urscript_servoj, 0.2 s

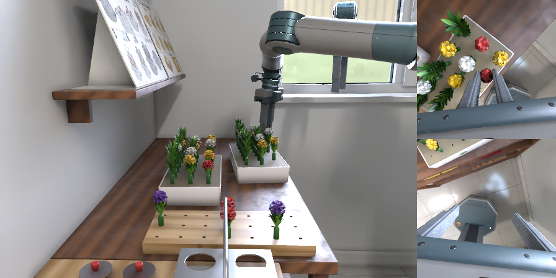R joints 107 28 -82 129 -69 93 -78, 412 -79 300, 0 0 -100, 0 -100 0, 128. L joints 100 13 -109 86 96 -72 58, 660 3 131, 9 -2 -100, -23 -97 0, 27. Torso joints 659. Base. Camera 201 1231 401, 49 -84 -23, -86 -50 -1
servoj([1.8687, 0.4910, -1.4382, 2.2429, -1.2027, 1.6190, -1.3640]) # right
rq_move(0) # right
servoj([1.7383, 0.2218, -1.8953, 1.4947, 1.6801, -1.2532, 1.0068]) # left
rq_move(200) # left
set_torso([0.659])
set_base([0.000, 0.000, 0.0000])

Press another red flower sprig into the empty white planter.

servoj([1.8680, 0.4911, -1.4386, 2.2414, -1.2032, 1.6193, -1.3656]) # right
servoj([1.7274, 0.2200, -1.8993, 1.4913, 1.6702, -1.2462, 1.0081]) # left
rq_move(214) # left
set_base([0.000, 0.000, 0.0002])
